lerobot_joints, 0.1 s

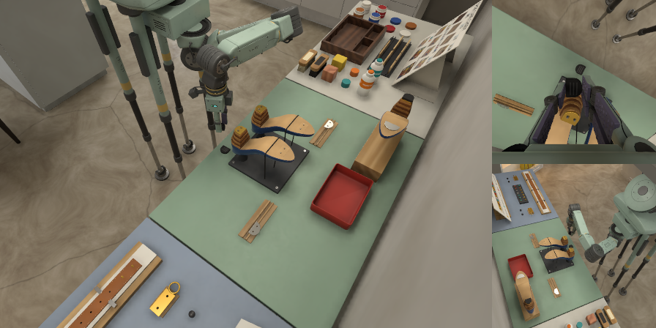R joints -32 111 67 124 59 96 54, 500 -212 976, 0 0 -100, -47 88 0, 28. Torso joints 605. Base. Camera 979 -734 1732, -33 47 -82, 82 58 0
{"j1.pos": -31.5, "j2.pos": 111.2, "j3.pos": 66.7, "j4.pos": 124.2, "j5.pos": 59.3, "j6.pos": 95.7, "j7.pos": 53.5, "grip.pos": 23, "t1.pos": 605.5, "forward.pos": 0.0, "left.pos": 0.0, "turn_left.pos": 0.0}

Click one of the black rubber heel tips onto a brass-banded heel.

{"j1.pos": -33.5, "j2.pos": 113.2, "j3.pos": 66.4, "j4.pos": 120.5, "j5.pos": 58.2, "j6.pos": 97.0, "j7.pos": 33.9, "grip.pos": 15, "t1.pos": 604.3, "forward.pos": 0.1, "left.pos": -0.3, "turn_left.pos": 0.0}
